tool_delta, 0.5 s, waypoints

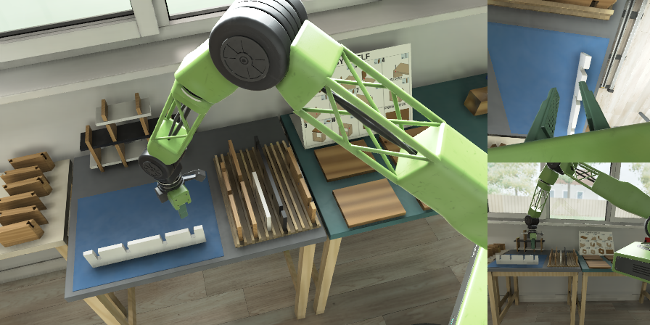R -247 962 644, 0 100 0, 56 0 -83, 36. Base. Camera 1099, -5 76 65, 100 7 0

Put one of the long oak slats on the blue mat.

R692517500499500433500 B500500500
